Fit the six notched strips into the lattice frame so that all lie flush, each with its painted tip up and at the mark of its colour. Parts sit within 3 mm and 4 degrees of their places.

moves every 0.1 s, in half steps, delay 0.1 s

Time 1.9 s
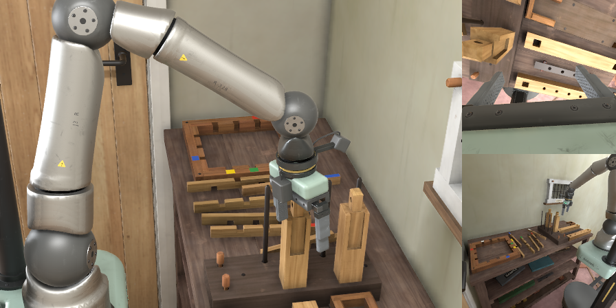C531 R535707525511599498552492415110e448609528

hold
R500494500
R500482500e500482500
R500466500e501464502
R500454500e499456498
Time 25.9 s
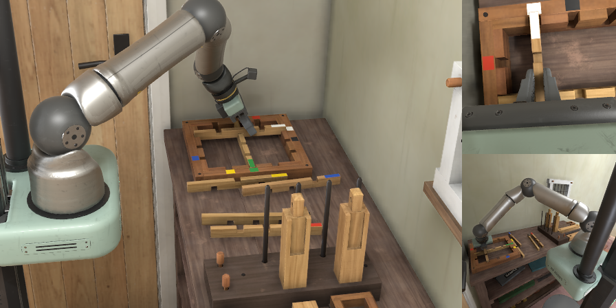C531 R519758709551586508516500401012e488650636

R500510500
R500510500
R500508500
hold
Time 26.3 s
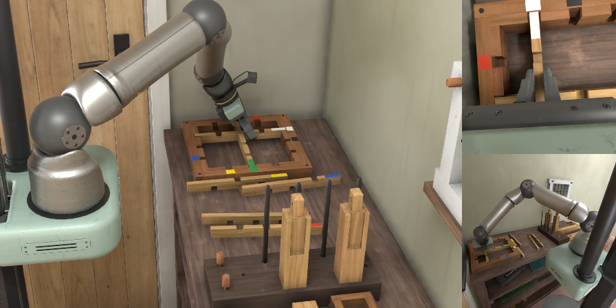C531 R519760710551586508516500401012e488651636

hold
R500500500
hold
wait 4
R500500500500500500513
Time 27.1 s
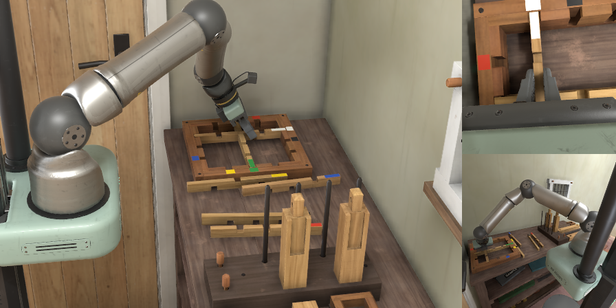C531 R519760710551585508516500401012e488651636

hold
hold
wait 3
R499484498
R500468497
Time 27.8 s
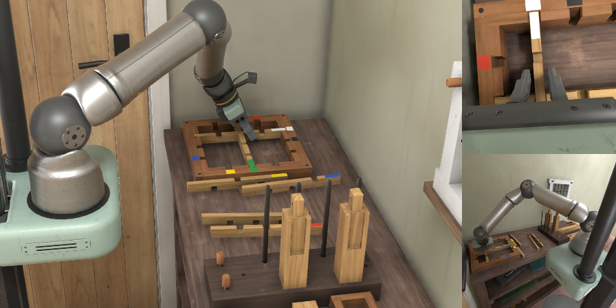C531 R519760709551585508516500401025e488650636

R502450490
R505444478
R507458447502502499500
R511480417
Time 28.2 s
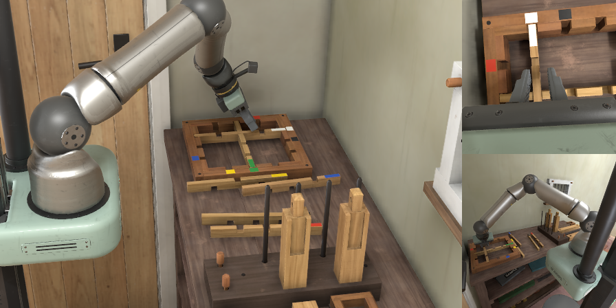C531 R520749706552585508516500401025e488640629

R516494395500502497500
R517500381499504496500
R516500374499504496500
R518500372500504497500e510460431
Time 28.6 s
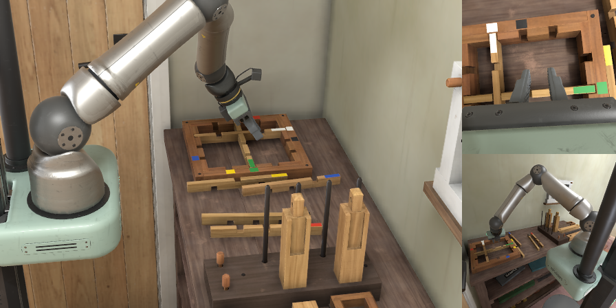C531 R523748681554584508514500401025e489628616

R516500374500504497500
R517502375500504497500
R517500375499504496500
R516500374499504496500
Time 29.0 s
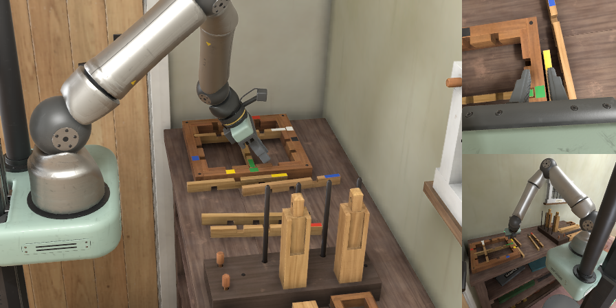C531 R527748653557582507511500401025e491621601

R517500375500504497500
R517500375500504497500
R517502375500504494500
R516504379
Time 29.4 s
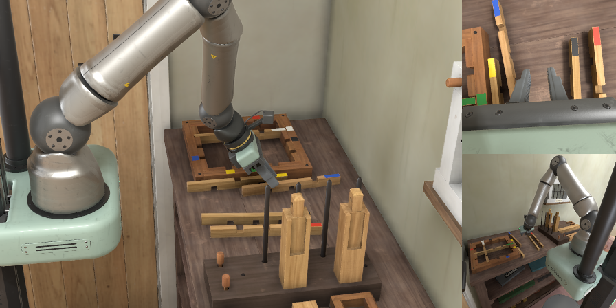C531 R530748625559580505508500400025e492618583

R514512399500502497500
R511520423500502497500
R507522455
R503516479500502500500
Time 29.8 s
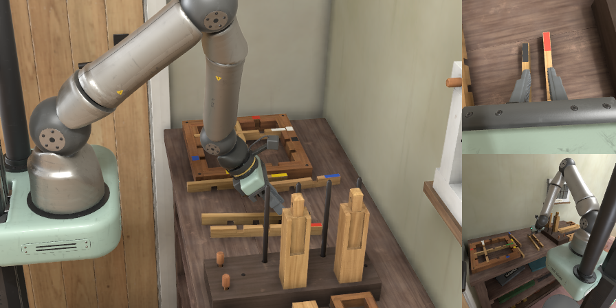C531 R533751604561579505507501400025e495620570

R502508496
hold
R500500500
hold
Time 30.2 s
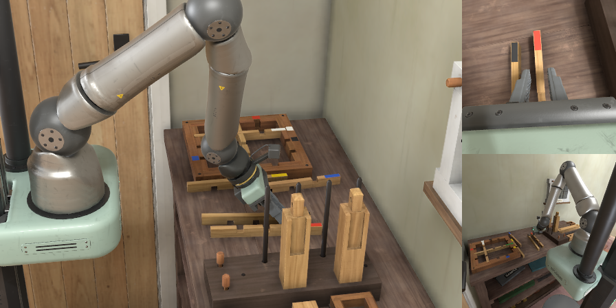C531 R533752603561579504506501400025e496621569

R500502500
R500512500499500498500
R500524500
R501534502
R500536500
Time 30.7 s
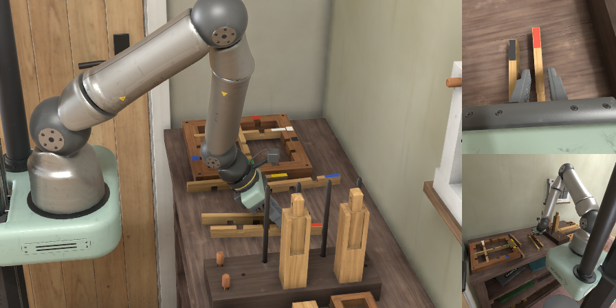C531 R533757603562579504506500400025e500626569

R500530500
R500520500
R500510500
hold
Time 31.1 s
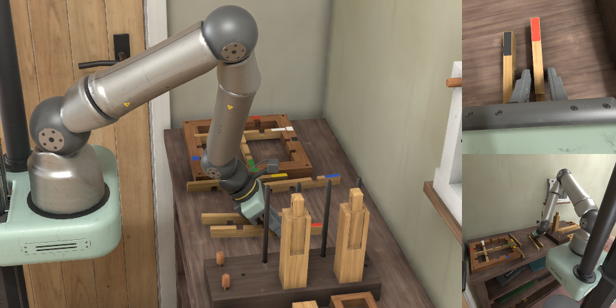C531 R533762603562579504506500400025e503631569

hold
R500500500500500500474
hold
hold
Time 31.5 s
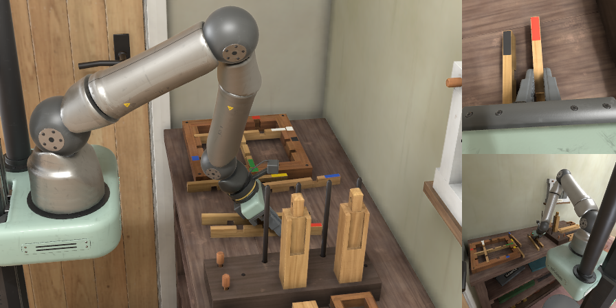C531 R533762603562579504506500400012e503631569

hold
R500498500
R500484500
R500468500
R500452500
R500444500
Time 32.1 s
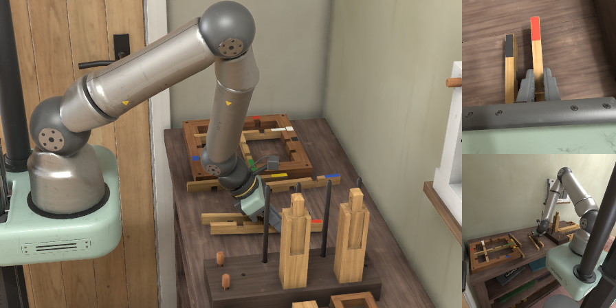C531 R533757603562579504506500400012e498625569

R500454500
R500472500
R500488500
hold
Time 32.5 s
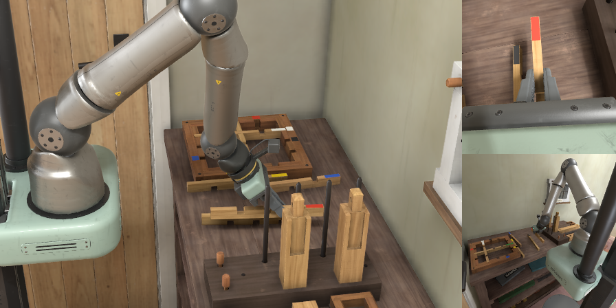C531 R533748603562579504506500400012e493618569

hold
hold
R499500517500492500500
R500500540500482500500
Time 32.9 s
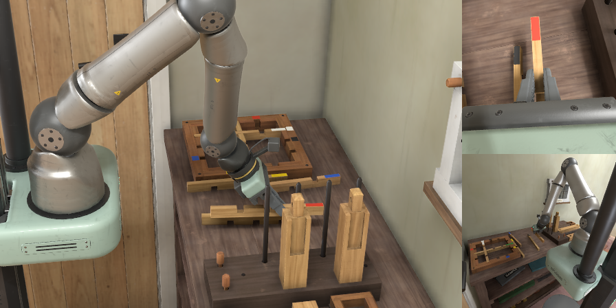C531 R533748604562579505509500400012e493618569

R498500575498466501500
R496500606500452500500
R494500626500444500500
R493502634501438502500e511514535
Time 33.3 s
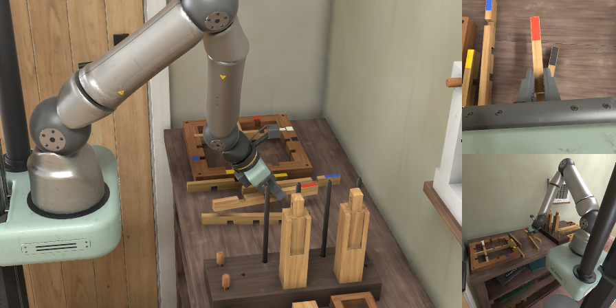C531 R533749626556579524541499409012e494620575

R491500638501436502500e513518534
R489500635500436500500e516522531
R490500634503436500500e519528531
R490500634503436500500e522534532
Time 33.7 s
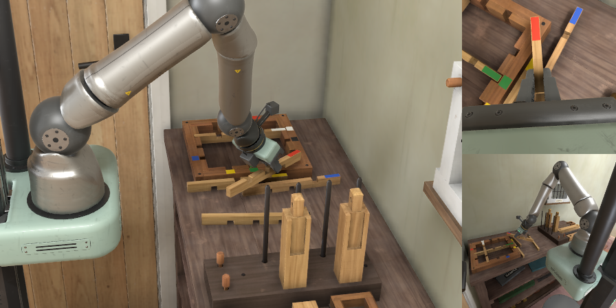C531 R531749657538579549579500439012e498624584

R488500634500436500500e526542533
R486500632500436500500e528552536
R488500631501436502500
R490502624501438502500
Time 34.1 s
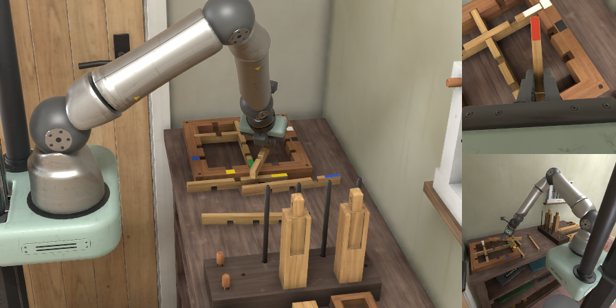C531 R528749686509579560599500485012e503635593

R490510603501448502500
R492516580500462500500e521570537
R498516547502478499500e514550522
R498514520503490500500
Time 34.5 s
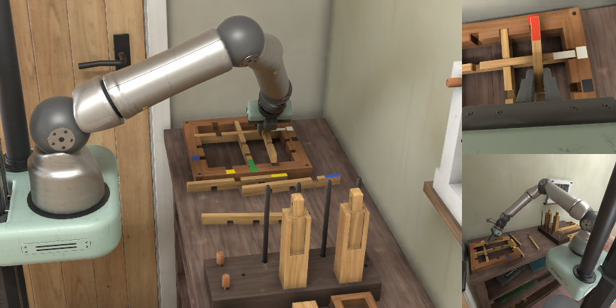C531 R526752704491579560599500515012e508650602

hold
R501500502500500500500
R500500500
hold
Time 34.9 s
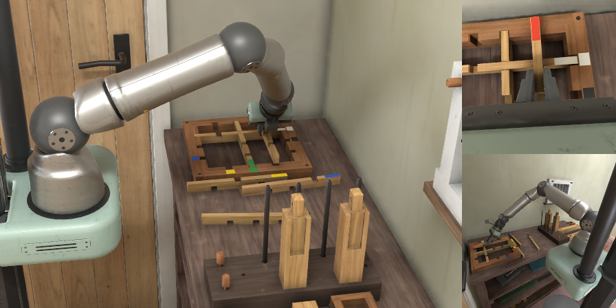C531 R526753705489579561599500517012e508651602

hold
R500502500
R500504500
R500508500
R500510500
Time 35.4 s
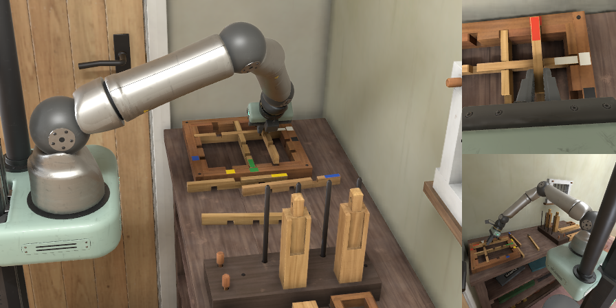C531 R526753705489579561599500517012e508652602

R500510500
R500510500
R500510500
R500510500
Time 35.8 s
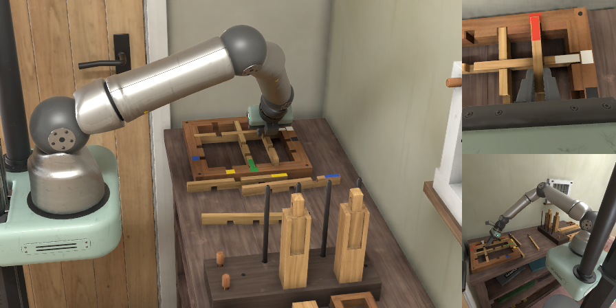C531 R526756705489579561599500517012e509654602

R500512500
R500512500
R500512500
R500510500
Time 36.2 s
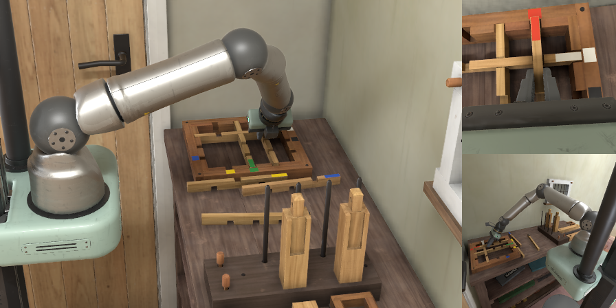C531 R526758705489579561599500517012e509656603

R500510500
R500508500
hold
hold
